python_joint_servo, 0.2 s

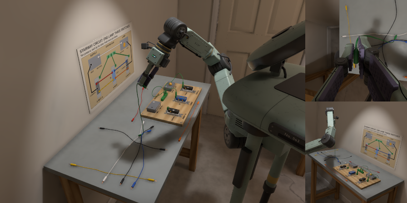R joints 34 114 -41 104 -60 93 64, 554 252 368, 18 53 -83, 47 -78 -40, 7. Torso joints 618. Base. Camera -180 715 823, 69 -48 -54, -58 -81 -2
arm.servo_j([0.601, 1.982, -0.721, 1.807, -1.049, 1.622, 1.119])
arm.gripper.move(0.007)
torso.move(0.618)
base.move(0.000, 0.000, 0.000)

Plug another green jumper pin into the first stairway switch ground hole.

arm.servo_j([0.626, 1.976, -0.684, 1.774, -1.096, 1.617, 1.093])
arm.gripper.move(0.000)
